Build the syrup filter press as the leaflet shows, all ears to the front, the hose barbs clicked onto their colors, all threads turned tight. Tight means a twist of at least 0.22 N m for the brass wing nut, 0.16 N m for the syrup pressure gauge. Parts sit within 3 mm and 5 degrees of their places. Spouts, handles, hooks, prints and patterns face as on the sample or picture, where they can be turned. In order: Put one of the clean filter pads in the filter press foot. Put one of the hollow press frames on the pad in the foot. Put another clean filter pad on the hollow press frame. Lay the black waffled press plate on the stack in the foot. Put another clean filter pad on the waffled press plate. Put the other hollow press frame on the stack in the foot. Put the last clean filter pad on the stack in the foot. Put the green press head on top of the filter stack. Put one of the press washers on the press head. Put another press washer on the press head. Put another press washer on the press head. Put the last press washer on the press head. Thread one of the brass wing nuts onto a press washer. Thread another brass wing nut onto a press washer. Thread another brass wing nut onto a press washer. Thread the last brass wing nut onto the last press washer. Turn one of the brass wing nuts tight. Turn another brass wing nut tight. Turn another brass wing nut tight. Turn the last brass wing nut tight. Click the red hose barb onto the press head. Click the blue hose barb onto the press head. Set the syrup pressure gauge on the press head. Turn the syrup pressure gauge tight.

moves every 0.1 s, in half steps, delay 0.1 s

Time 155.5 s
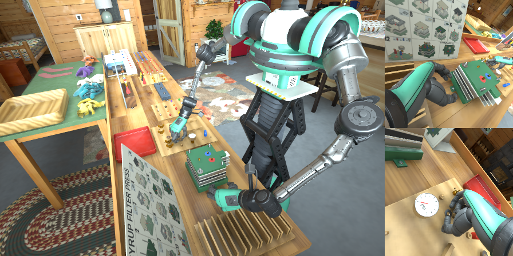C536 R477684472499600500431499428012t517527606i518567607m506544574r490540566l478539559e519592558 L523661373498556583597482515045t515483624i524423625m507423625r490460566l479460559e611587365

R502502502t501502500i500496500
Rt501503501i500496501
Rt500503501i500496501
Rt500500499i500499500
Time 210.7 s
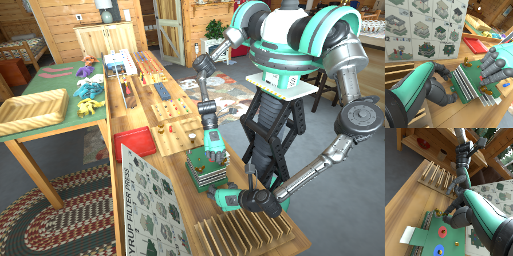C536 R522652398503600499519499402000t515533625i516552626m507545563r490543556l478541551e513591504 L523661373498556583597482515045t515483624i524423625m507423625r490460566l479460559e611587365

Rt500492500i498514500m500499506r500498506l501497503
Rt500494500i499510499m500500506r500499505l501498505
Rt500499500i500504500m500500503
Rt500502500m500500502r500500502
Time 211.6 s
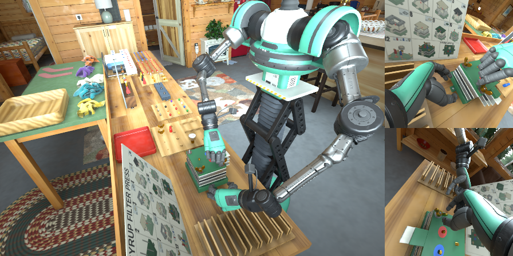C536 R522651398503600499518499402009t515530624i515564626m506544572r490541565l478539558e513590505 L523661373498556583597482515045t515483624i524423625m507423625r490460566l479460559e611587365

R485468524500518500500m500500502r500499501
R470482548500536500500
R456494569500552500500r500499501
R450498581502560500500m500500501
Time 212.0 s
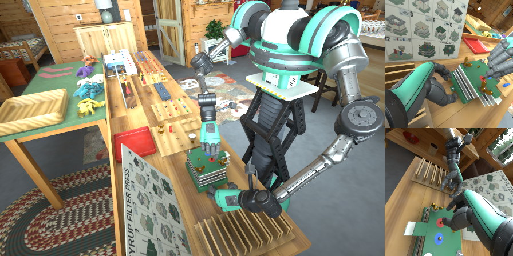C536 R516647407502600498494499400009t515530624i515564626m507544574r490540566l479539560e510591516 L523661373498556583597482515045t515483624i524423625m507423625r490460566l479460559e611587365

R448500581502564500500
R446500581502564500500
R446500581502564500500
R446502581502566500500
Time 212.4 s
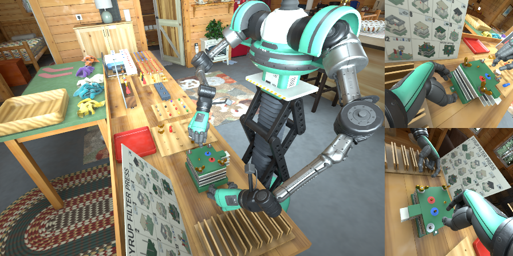C536 R504646425502600498448499414009t515530624i515564626m506544574r490540566l479539560e512594532 L523661373498556583597482515045t515483624i524423625m507423625r490460566l479460559e611587365

R446506581502566502500e515508550
R447512583502564502500e513504542
R447518583502564500500
R447522583504564499500
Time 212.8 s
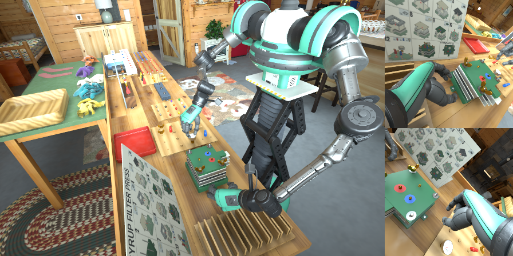C536 R492648443501600497414500449009t515530624i515564626m506544574r490540566l479539560e516596543 L523661373498556583597482515045t515483624i524423625m507423625r490460566l479460559e611587366

R446522581504564499500
R444522582502566500500
R446524581502566500500e509504514
R447524583502564500500
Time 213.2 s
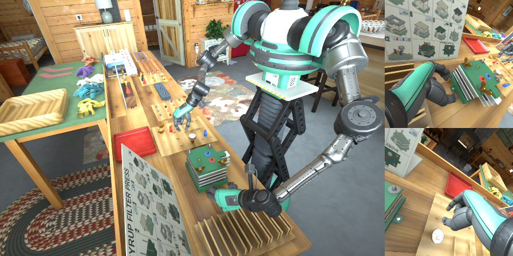C536 R480653461501600498400501495009t515530624i515564626m506544574r490540566l479539560e519598548 L523661373498556583597482515045t515483624i524423625m507423625r490460566l479460559e611587366

R446524581502564500500
R446524581504564499500
R446522581504564499500
R446522581502564500500
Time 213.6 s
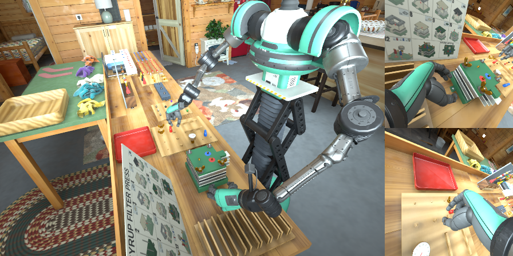C536 R468658479501600499409501542009t515530624i515564626m506544574r490540566l479539560e521599549 L523661373498556583597482515045t515483624i524423625m507423625r490460566l479460559e611587366

R446522581502564500500e497502488
R446522580502564500500e493500485
R449518575502562502500e491500479
R452516570502556502500
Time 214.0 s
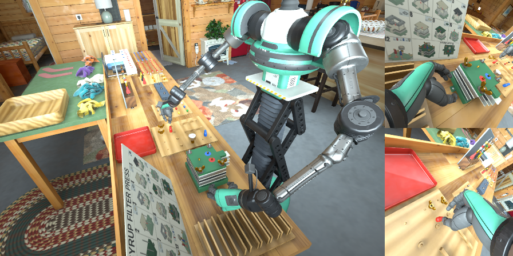C536 R457663496500600500439500580009t515530624i515564626m506544574r490540566l479539560e520600545 L523661373498556583597482515045t515483624i524423625m507423625r490460566l479460559e611587365

R461514558500546500500
R473512543500534500500
R483506526502520500500
R492500512502508500500
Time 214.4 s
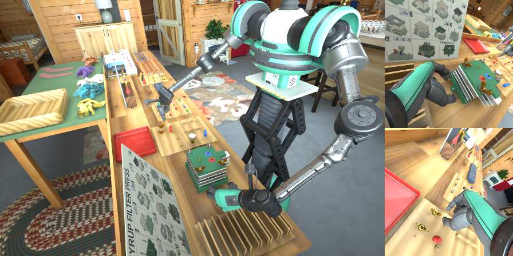C536 R450666506501600500463500593009t515530624i515564626m506544574r490540566l479539560e518599541 L523661373498556583597482515045t515483624i524423625m507423625r490460566l479460559e611587365

hold
hold
hold
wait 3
R500520500498504502500
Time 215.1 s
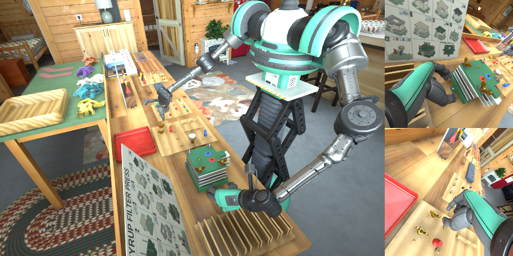C536 R450666507501600500463500593009t515530624i515564626m506544574r490540566l479539560e518599541 L523661373498556583597482515045t515483624i524423625m507423625r490460566l479460559e611587365

R500540500498508502500
R500548498500508502500
R500544498
R500532498
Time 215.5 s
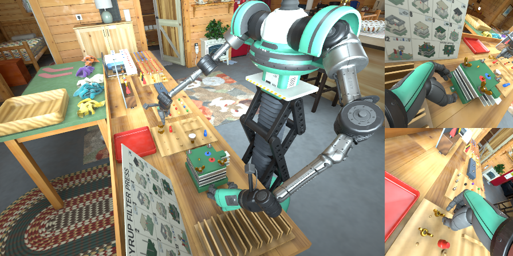C536 R450675507500600500468500595009t515530624i515564626m506544574r490540566l479539560e519601536 L523661373498556583597482515045t515483624i524423625m507423625r490460566l479460559e611587365

R500520500498500500500
hold
hold
hold
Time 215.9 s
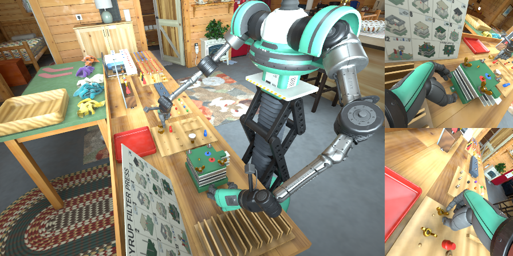C536 R450678506499600499468500595009t515530624i515564626m506544574r490540566l479539560e519602535 L523661373498556583597482515045t515483624i524423625m507423625r490460566l479460559e611587365

R500500500
Rt500503500i500496500
Rt500505500i500494500
Rt500505500i501494500
Rt500505500i501493500
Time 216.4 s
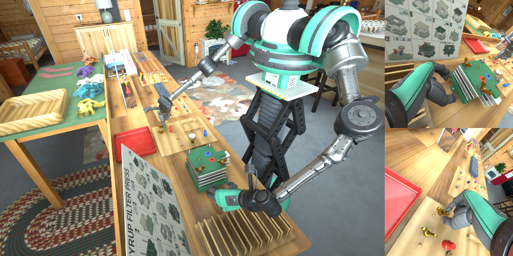C536 R450678506499600500468500595002t515534624i516559626m506544574r490540566l479539560e519602535 L523661373498556583597482515045t515483624i524423625m507423625r490460566l479460559e611587365

Rt500505500i501494500
Rt500505500i501493499
Rt500505500
Rt500503499i500495499
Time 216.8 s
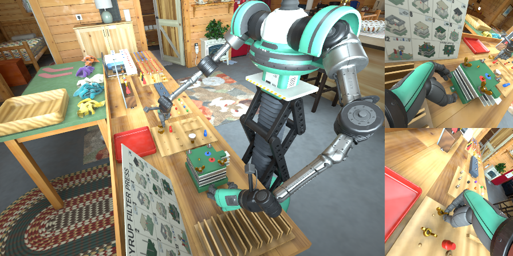C536 R450678506499600500468500595000t515537625i517554626m506544574r490540566l479539560e519602535 L523661373498556583597482515045t515483624i524423625m507423625r490460566l479460559e611587365

Rt501508497i502490497m500500498r500500498l500500498
Rt502513494i503485494m500500497r500500497
Rt502515494i503485493m500500497l501500497
R500496500t502516494i502485494m500500497r500500497l501501497
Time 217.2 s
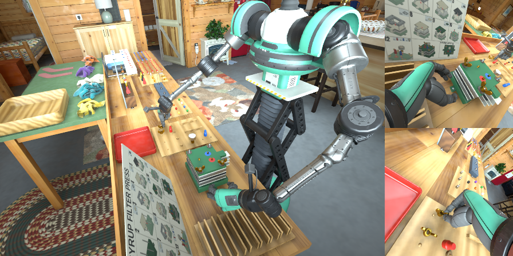C536 R450678506499600500468500595000t515538624i518552626m506544572r490540563l479539558e519602535 L523661373498556583597482515045t515483624i524423625m507423625r490460566l479460559e611587365

R500474500m500500497r500500497
R502450500t502514495m500500497r500500497l500500498
R507434492500492500500i499484493m500500497r500500497l500500498e493486534
R510430481500480500500
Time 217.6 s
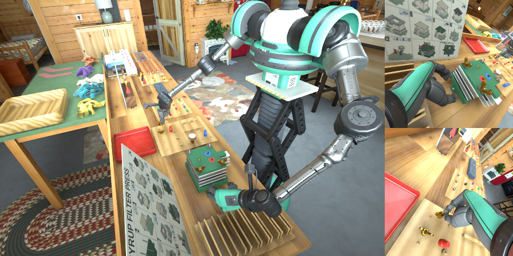C536 R450669506499600499466500594000t514539624i520552626m506544568r490540560l479539555e519600540 L523661373498556583597482515045t515483624i524423625m507423625r490460566l479460559e611587365

R517448464500460500500t504514495m500500497r500501497l500501498
R525472447500444502500
R527484439500438502500i501485494m500500497l500501498
R527484439498436502500
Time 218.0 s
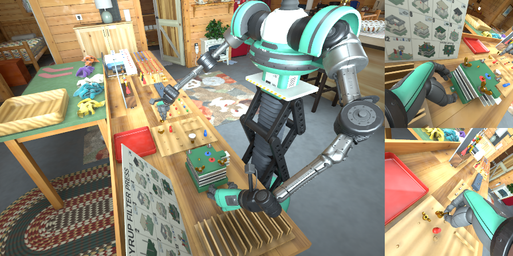C536 R455660495498600499434499575000t514539624i519552626m506544565r490541557l478541552e520599547 L523661373498556583597482515045t515483624i524423625m507423625r490460566l479460559e611587365

R527484439498436502500t505514495m500501498r500501499l500501499
R527484439498436502500i498484493l500501499e497484525
R527484439498436502500e495482522
R526484441498436500500t505514495r500501499e494484520
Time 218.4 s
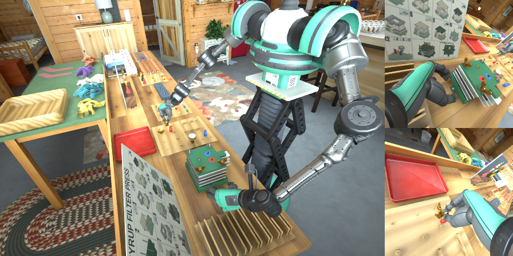C536 R461657482497600498406498535000t515539624i522551626m506545563r490542556l478542551e519596552 L523661373498556583597482515045t515483624i524423625m507423625r490460566l479460559e611587366

R527486439498436500500e495486515
R527484439498436502500e493486514
R525482439498438502500e492484510
R525484439498438500500e489484506
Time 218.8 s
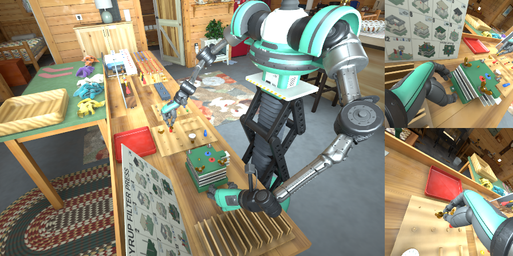C536 R467654468498600496401497487000t516539624i522551626m506545563r490542556l478542551e518593554 L523661373498556583597482515045t515483624i524423625m507423625r490460566l479460559e611587365

R525482439498436500500t507514495i498484493r499501500
R525482439498436502500
R525482439497436503500
R527484439496436501500i502487495
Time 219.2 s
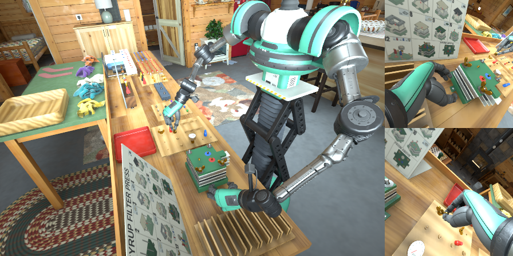C536 R473650455498600495418495442000t519538624i517551626m506545563r489543556l478542551e515590554 L523661373498556583597482515045t515483624i524423625m507423625r490460566l479460559e611587365

R525482439498436500500t503515495
R525482439498436502500
R525482437498436502500t501515495e469474464
R525482437498438500500
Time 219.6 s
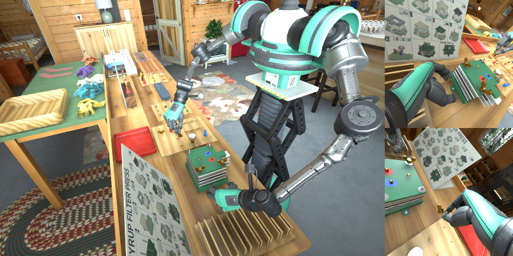C536 R479647441499600494455494411000t519539624i516552626m506545563r489543556l478542551e509586547 L523661373498556583597482515045t515483624i524423625m507423625r490460566l479460559e611587365

R525482437498438500500
R527484437498436500500
R527490435498440502500
R527500435498448502500t500515494i502485494
